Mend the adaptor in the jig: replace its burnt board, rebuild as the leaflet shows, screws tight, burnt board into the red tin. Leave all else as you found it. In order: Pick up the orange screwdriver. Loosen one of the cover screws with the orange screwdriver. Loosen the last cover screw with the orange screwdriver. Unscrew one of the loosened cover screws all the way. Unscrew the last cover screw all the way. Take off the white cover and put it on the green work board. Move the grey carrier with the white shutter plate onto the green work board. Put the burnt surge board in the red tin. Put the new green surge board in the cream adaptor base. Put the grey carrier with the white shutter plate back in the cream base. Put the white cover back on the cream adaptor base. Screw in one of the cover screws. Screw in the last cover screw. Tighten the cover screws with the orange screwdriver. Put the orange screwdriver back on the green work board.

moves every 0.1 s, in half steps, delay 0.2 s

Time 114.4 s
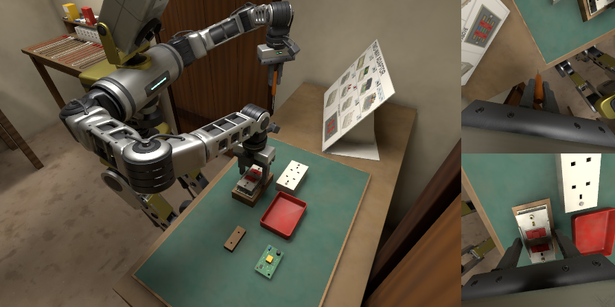C543 R509654382499600500582500443066e458586333 L532613452500600500403501477015e516579519

hold
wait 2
R500500500500500500460
R500500500500500500460
R500500500500500500460
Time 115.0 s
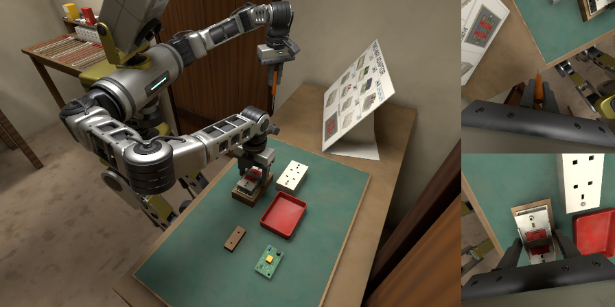C543 R509654382499600500582500443064e458586333 L532613452500600500403501477015e516579519

R500500500500500500490
R500498500499500498490
R500498500501500497490
R500490500
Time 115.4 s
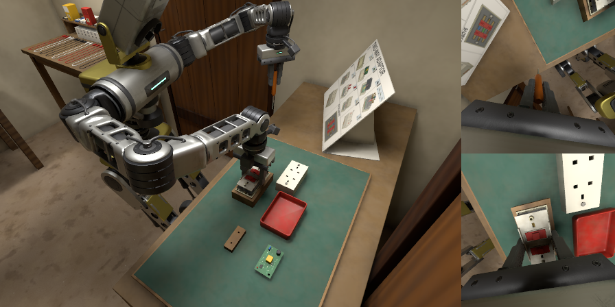C543 R509654383500600499582500443050e458586333 L532613452500600500403501477015e516579519

R500476500
R500462500
R500456500
R490456489
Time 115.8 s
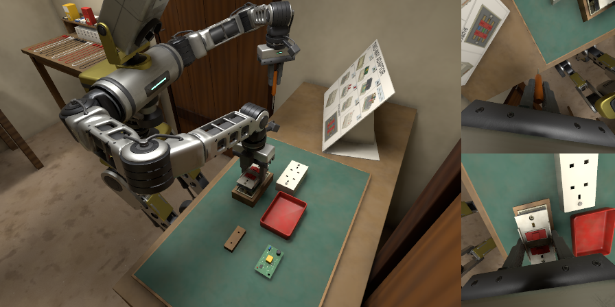C543 R509649383501600500582500443050e457584333 L532613452500600500403501477015e516579519

R471460472
R451472454
R433488437
R423498428
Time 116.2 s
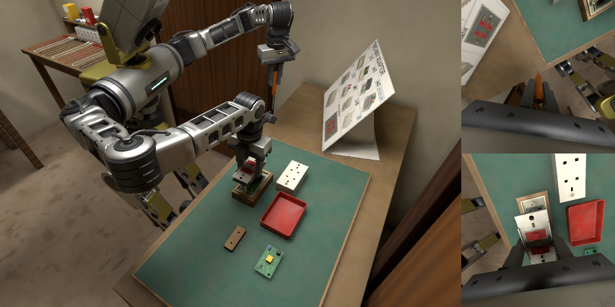C543 R503641377501600500582499443050e450580327 L532613452500600500403500477015e516579519

R420504427e404502446
R433520437
R452546456
R473568473499500503500
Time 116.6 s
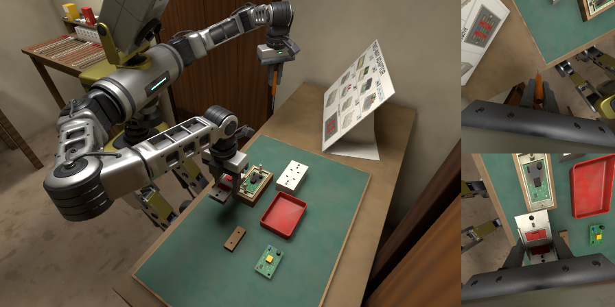C543 R487642362501600501582499443050e431582316 L532613452500600500403500477015e516579519

R490574489
R497572497
R500566500
R501550502
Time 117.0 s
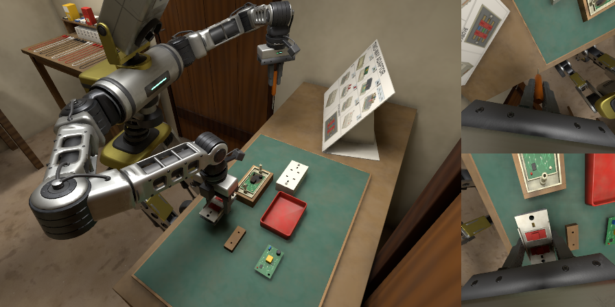C543 R483658358500600500582500443050e428589314 L532613452500600500403501477015e516579519

R500528500
R500510500
R500502500
hold
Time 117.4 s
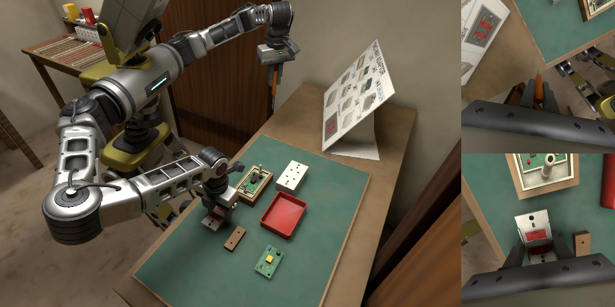C543 R483665358500600500582500443050e429592314 L532613452500600500403501477015e516579519

hold
R500502500500500500515
hold
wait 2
R500490500e497486499
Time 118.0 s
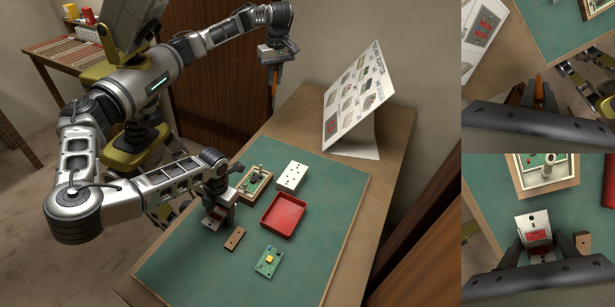C543 R483666358500600500582500443065e429593314 L532613452500600500403501477015e516579519

R500474500
R500458500
R500446500
R500438500
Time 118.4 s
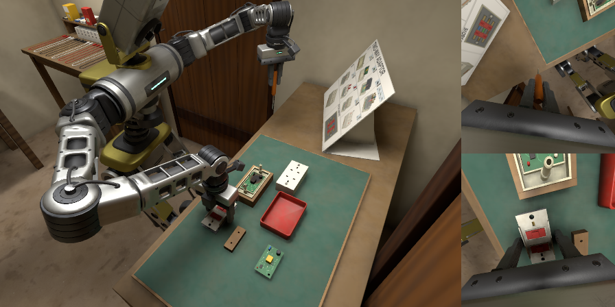C543 R483662358500600500582500443065e429589314 L532613452500600500403501477015e516579519

R500438500
R513442512
R535452532
R557468552500500500500
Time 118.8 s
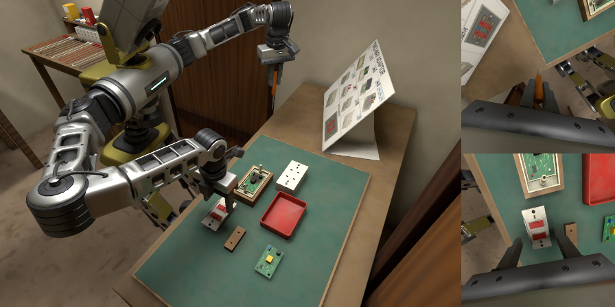C543 R484648358500600500582500443065e428584314 L532613452500600500403501477015e516579519

R571486568e590484548
R578498574e591486556
R577500572
R564504560
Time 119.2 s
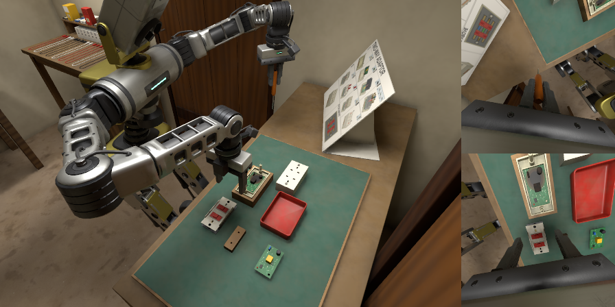C543 R497642371500600500582500443065e446580324 L532613452501600500403501477015e516579519

R542510540
R522510520
R508506505
hold
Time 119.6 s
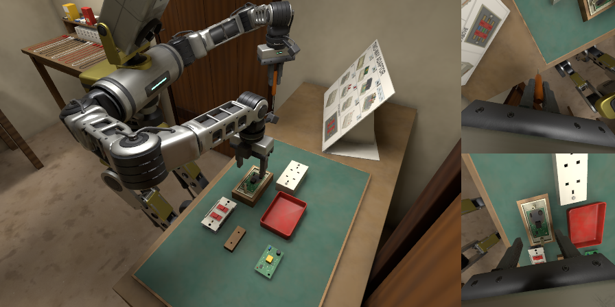C543 R509644382500600500582500443065e457581333 L532613452500600500403501477015e516579519

R500500500
hold
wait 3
R500518500500500500460
R500536500500500500460
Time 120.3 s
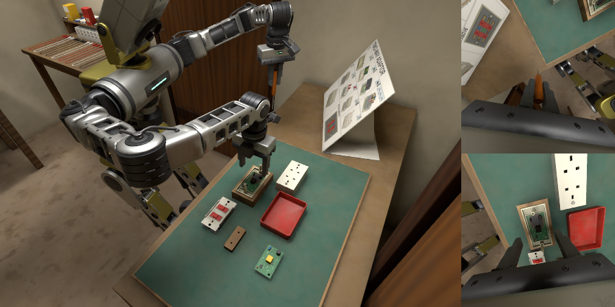C543 R509644383500600500582500443065e457581333 L532613452500600500403501477015e516579519

R500546500500500500461
R500544500
R499536498
R500524500
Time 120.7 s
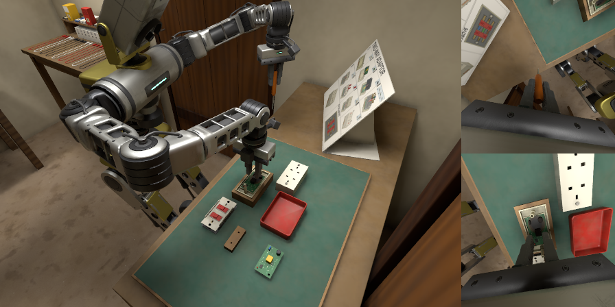C543 R509652383500600500582500443019e458586333 L532613452500600500403501477015e516579519

R500514500
hold
hold
hold
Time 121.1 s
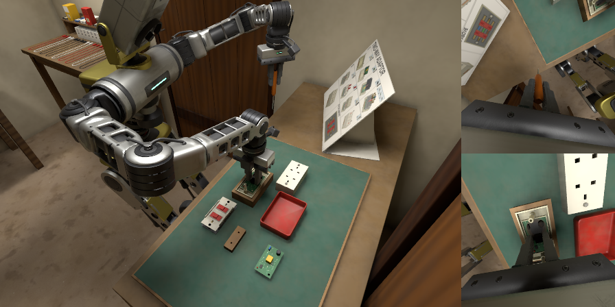C543 R509656382500600500582500443019e458588333 L532613452500600500403501477015e516579519

R500498500500500500481
hold
R500500500
hold
hold
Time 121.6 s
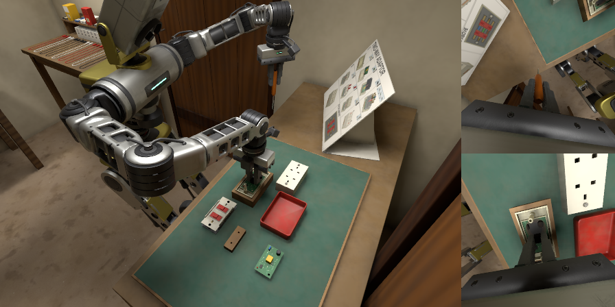C543 R509656382500600500582500443013e458588333 L532613452500600500403501477015e516579519

R498498501501500502500
R498486501
R500468500
R500454500
R501446502
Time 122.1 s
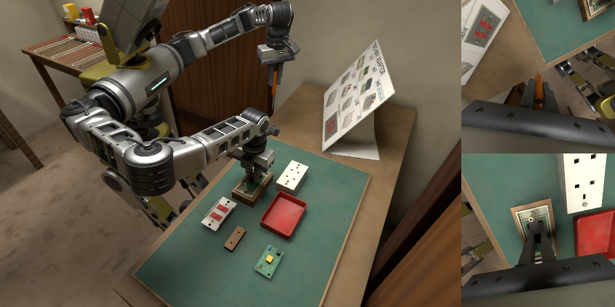C543 R509653382500600500582500443013e458586333 L532613452500600500403501477015e516579519

R505448492
R516454473
R529470451
R541490432
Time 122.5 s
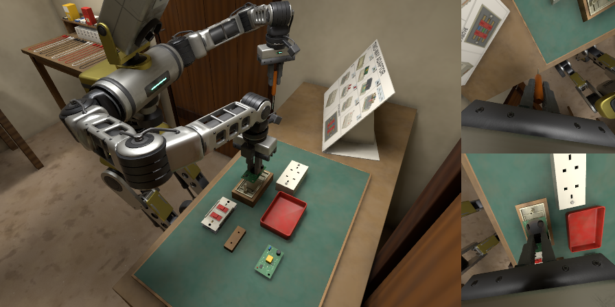C543 R511642380500600500582500443013e457581333 L532613452500600500403501477015e516579519

R550502420
R550504416
R547512423
R537528438
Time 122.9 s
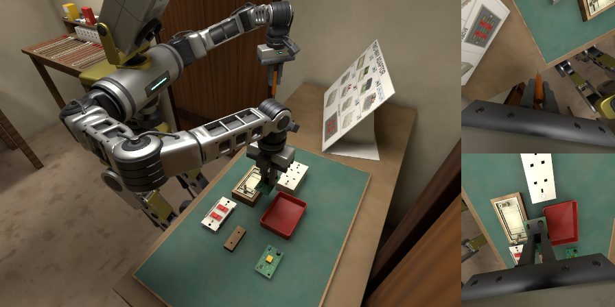C543 R521641363499600501582501443013e456583332 L532613452501600500403501477015e516579519

R526538461
R511538483
R501528497
R500512500
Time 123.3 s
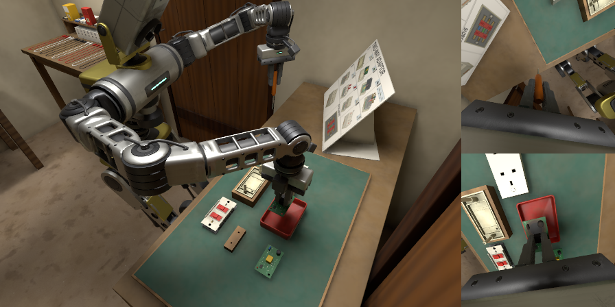C543 R527648354499600500582501443013e458588333 L532613452500600500403501477015e516579519

hold
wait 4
R498500501
hold
R500500500
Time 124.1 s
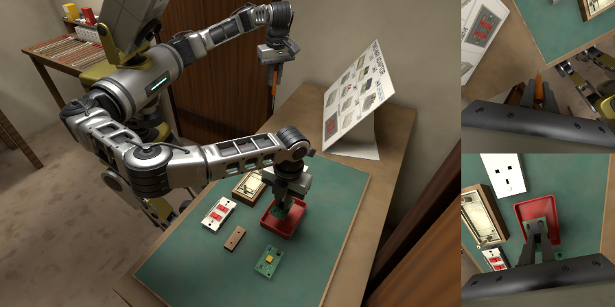C543 R527649354500600500582500443013e458588333 L532613452500600500403501477015e516579519

hold
hold
R500522500
R500544500
R500556500e503518503
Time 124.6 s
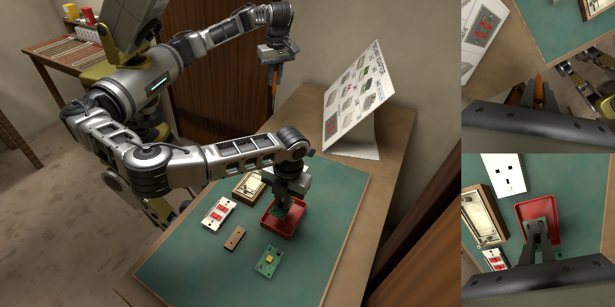C543 R527650354500600500582500443013e458589333 L532613452500600500403501477015e516579519

R500556500
R500538500
R500518500
R500506500
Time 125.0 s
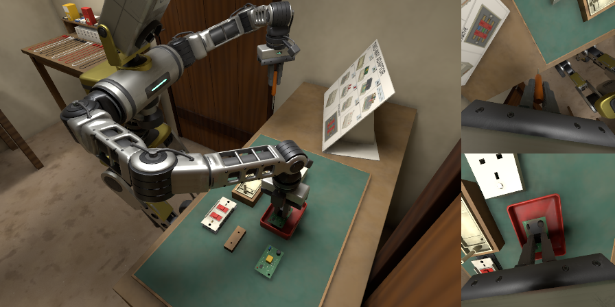C543 R527662354499600500582501443013e459593334 L532613452500600500403501477015e516580519

hold
R500502500
hold
R500502500500500500517
hold
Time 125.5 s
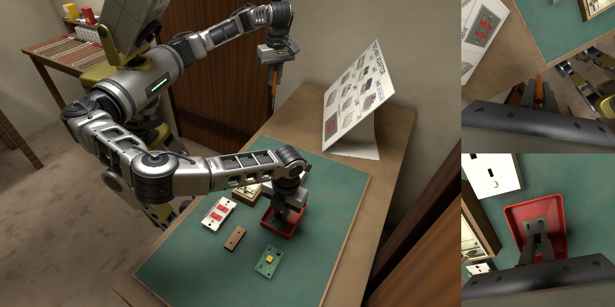C543 R527663354500600500582500443013e459594334 L532613452501600500403501477015e516580519

hold
hold
R500496500
R500474500
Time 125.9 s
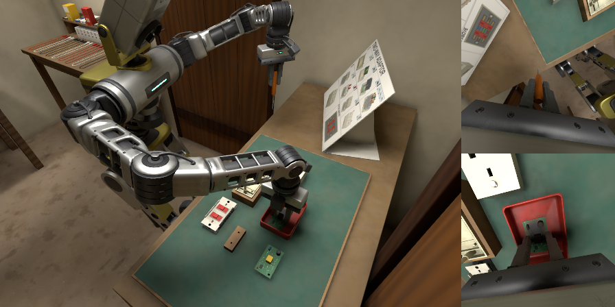C543 R527663354500600500582500443030e459594334 L532613452500600500403501477015e516580519

R500448500
R500428500
R499420496
R489432476
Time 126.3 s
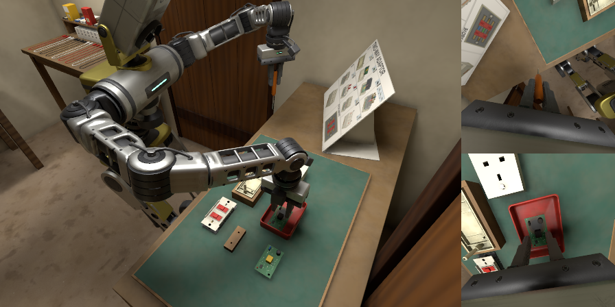C543 R527653354500600500582500443030e458589333 L532613452500600500403501477015e516580519

R480454452
R473478427
R467494414
R465500409
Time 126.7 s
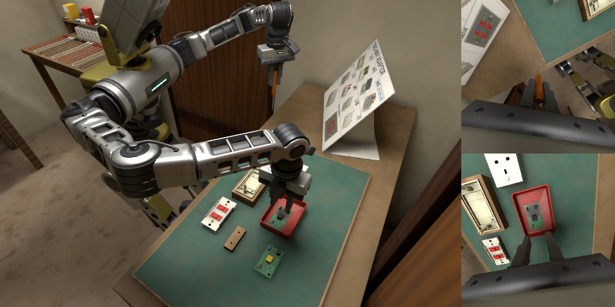C543 R523642344500600500582500443030e452584328 L532613452500600500403501477015e516580519

R466504412
R473524431
R481542454500502500500
R491544476
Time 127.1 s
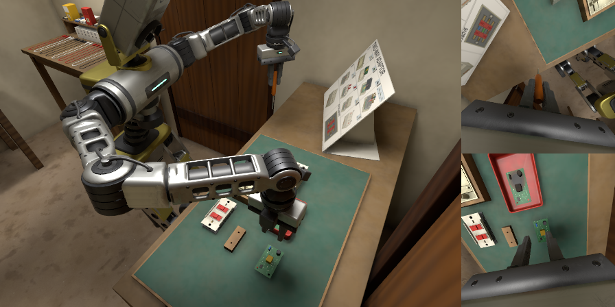C543 R516644326500600500582500443030e444586321 L532613452500600500403501477015e516580519

R497536492
R500522500
hold
hold
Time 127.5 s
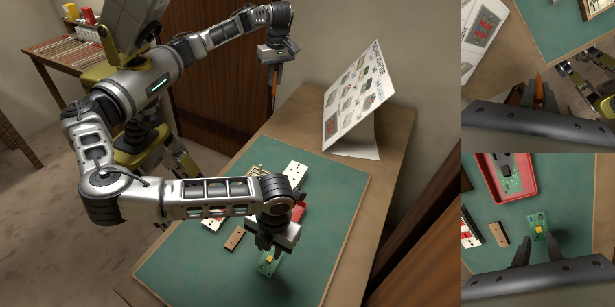C543 R514652323500600500582500442030e443590320 L532613452500600500403501477015e516580519

hold
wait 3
R503514501500498500492
R504530501
R502536499
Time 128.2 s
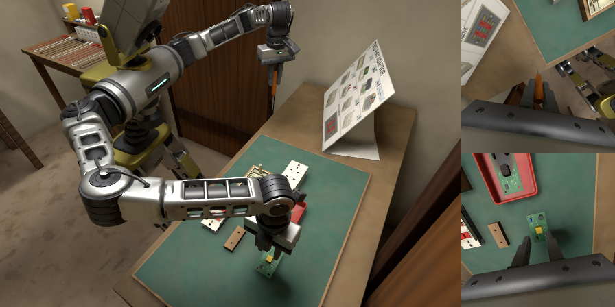C543 R515653323500600500582500443026e443590321 L532613452500600500403501477015e516580519

R502534499
R500530500
R500522500
hold
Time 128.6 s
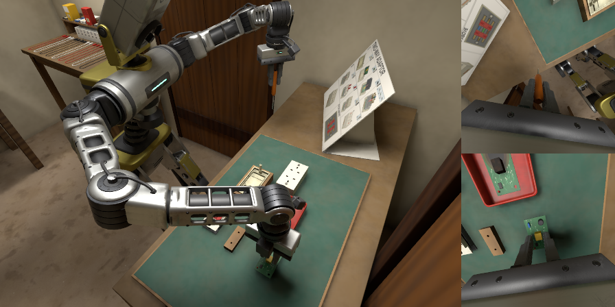C543 R515661323500600500582500443022e444594321 L532613452500600500403501477015e516580519

hold
R500500500
hold
R500500500500500500478
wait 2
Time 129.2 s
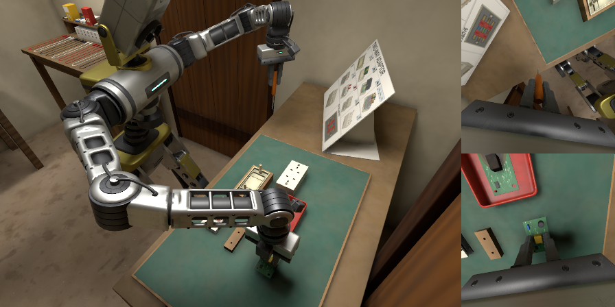C543 R515662323500600500582500443022e444595321 L532613452500600500403501477015e516580519

hold
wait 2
R500496500
R500482500e500486500
R500466500e502480499
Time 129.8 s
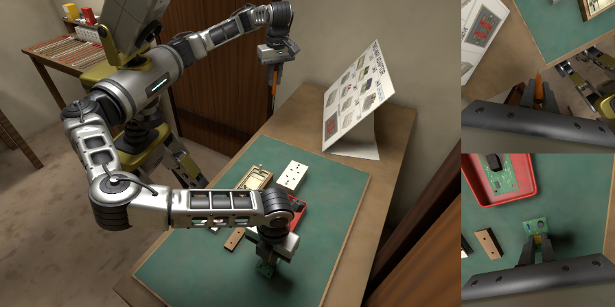C543 R515662323500600500582500443013e444594321 L532613452500600500403501477015e516580519

R499458498e497478499
R499454498
R500452500
R499452504
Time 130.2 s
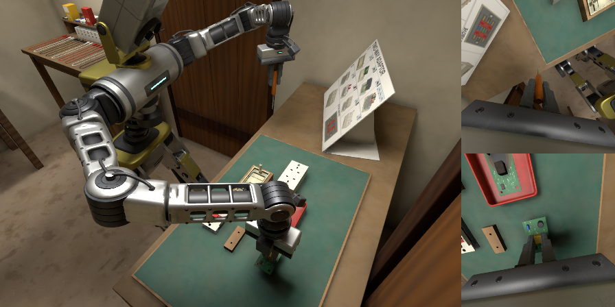C543 R515654323500600500582500443013e443590321 L532613452500600500403501477015e516579519

R497456520
R496460542
R495476568
R493492587
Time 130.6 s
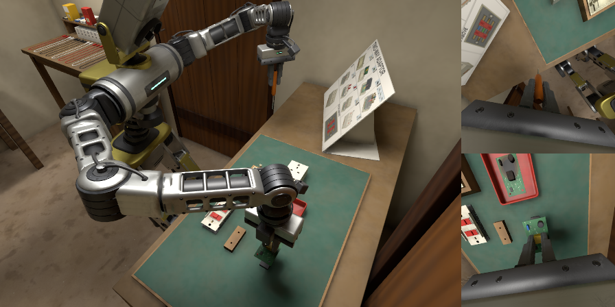C543 R515644326500600500582500443013e443585321 L532613452500600500403501477015e516579519

R491502597
R490500597
R490500597
R491500599e527486522
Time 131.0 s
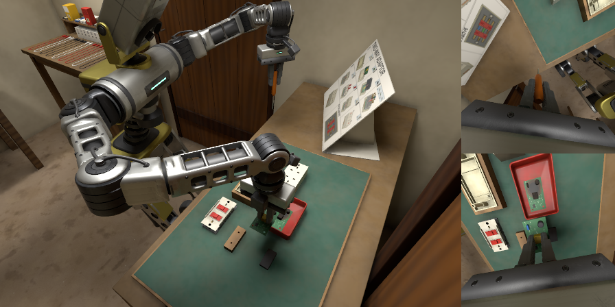C543 R513642345500600500582500443013e445584323 L532613452500600500403501477015e516579519

R491500599
R491500597
R492500590
R493502581
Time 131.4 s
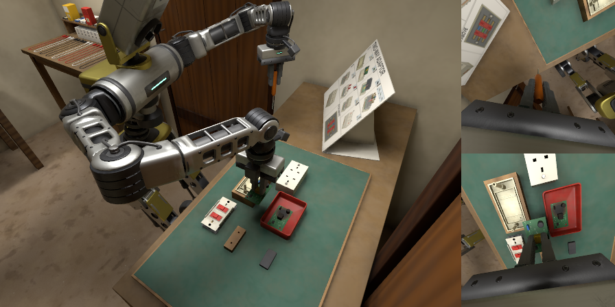C543 R511642367500600500582500443013e452581328 L532613452500600500403501477015e516579519

R494510555
R498518529
R499514509
R499504503
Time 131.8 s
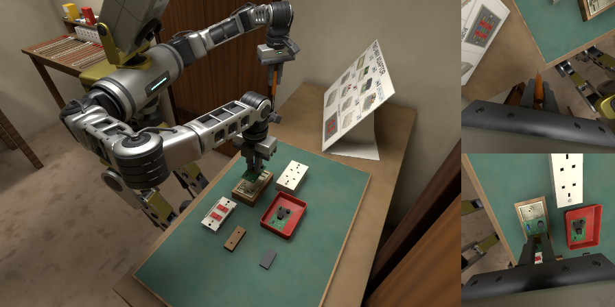C543 R510644382500600500582500443013e457582333 L532613452500600500403501477015e516579519

hold
hold
hold
hold
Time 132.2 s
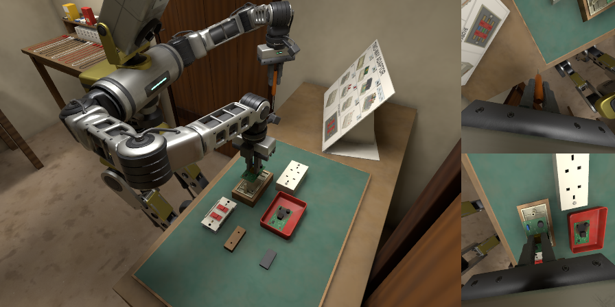C543 R509645383500600500582500443013e457582333 L532613452500600500403501477015e516579519

hold
R500512500
R499526498498500501500
R499536498496500499500
R501536497495502498500
R501530497495500498500
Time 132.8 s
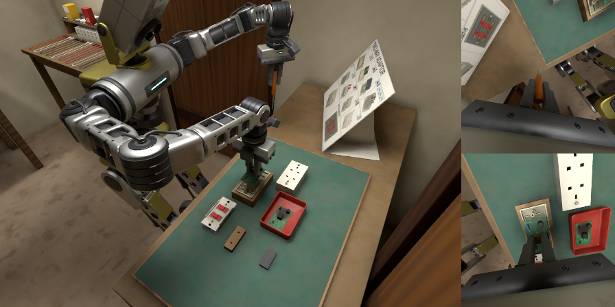C543 R509650382500600499582499443013e458584333 L532613452500600500403501477015e516579519

R500522500494500496500
R500514500
R500508500
R501506502
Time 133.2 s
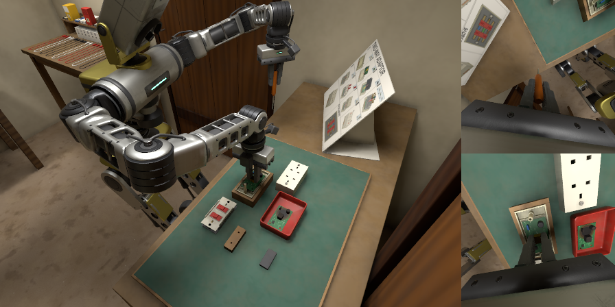C543 R509655382502600495582495443013e459586334 L532613452500600500403501477015e516579519

R499504504
R498500507501500502500
R498502505
R501504502505500502500
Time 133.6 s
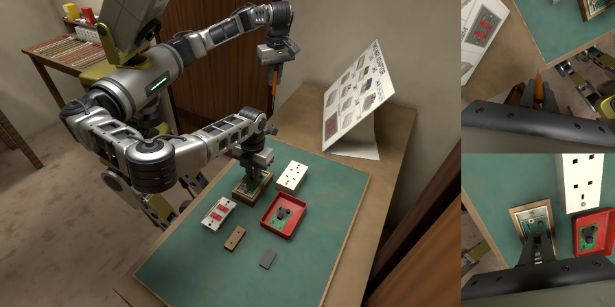C543 R509656383502600495582496443013e459587334 L532613452500600500403501477015e516579519

R500504500510500503500
R499504498
R501504497503500501500
R501502497
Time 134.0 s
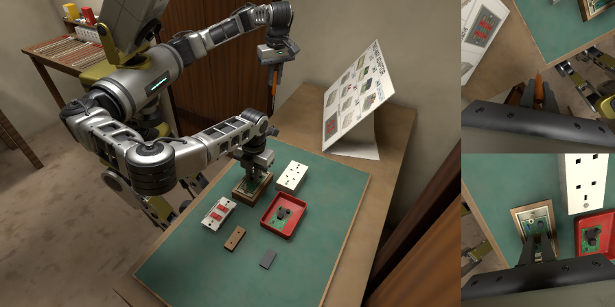C543 R509656383500600500582499443013e459588333 L532613452500600500403501477015e516579519

hold
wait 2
R499502498500500500510
R500502500500500500506
hold
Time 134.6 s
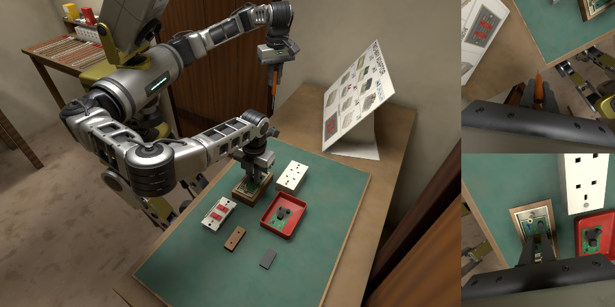C543 R510657383500600500582500443013e458588333 L532613452500600500403501477015e516579519

R500500500
R500496500
R500484500
R500468500
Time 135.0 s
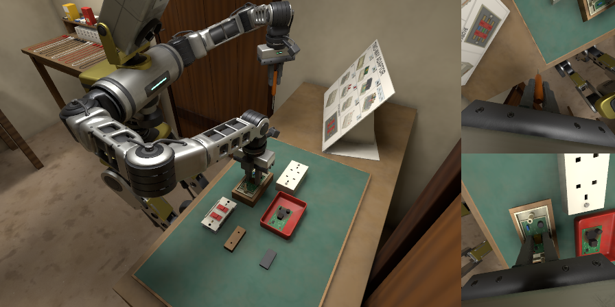C543 R509657383500600500582500443019e459588333 L532613452500600500403501477015e516579519

R500454500
R500446500
R500454500
R500466500
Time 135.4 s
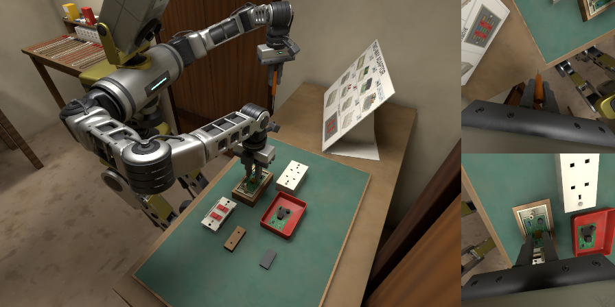C543 R509649383500600500582500443019e458584333 L532613452500600500403501477015e516579519

R500482500
hold
R500500500
hold
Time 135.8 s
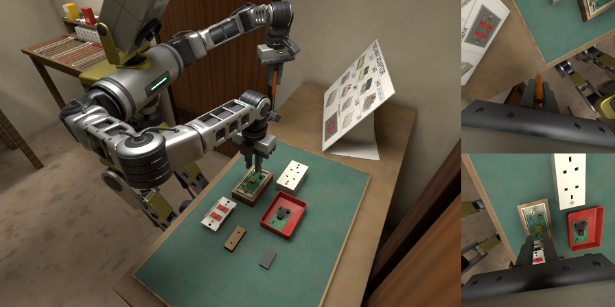C543 R509643383500600500582500443019e457582333 L532613452500600500403501477015e516579519

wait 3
R488500490500500500540
R474500475500500500540
R457500458500500500540e457492463
R445500448500500500518
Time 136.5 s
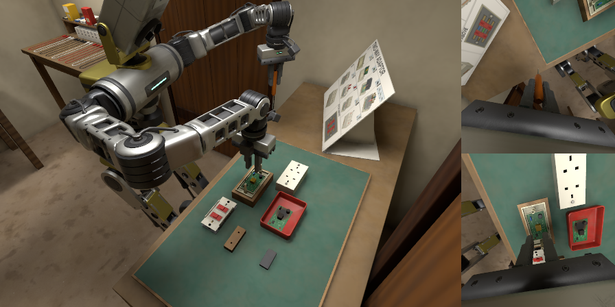C543 R508643381500600500582500443032e455582330 L532613452500600500403500477015e516579519

R438500442
R435500438
R434502437
R438508440
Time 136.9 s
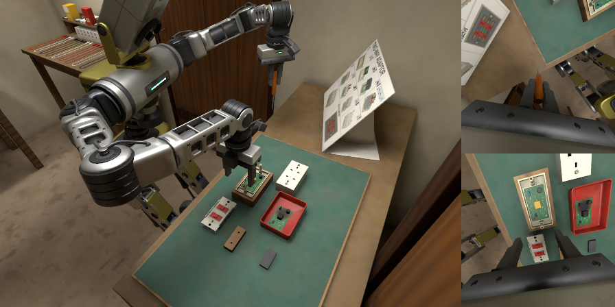C543 R495643369500600500582500443066e439581320 L532613452500600500403500477015e516579519

R455530459
R478552480
R493550492
R499536498
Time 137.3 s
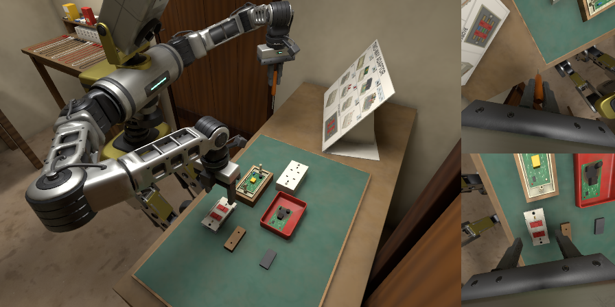C543 R484647358500600500582500443066e427586314 L532613452500600500403501477015e516579519

R500518500e505500502
hold
R500500500
hold
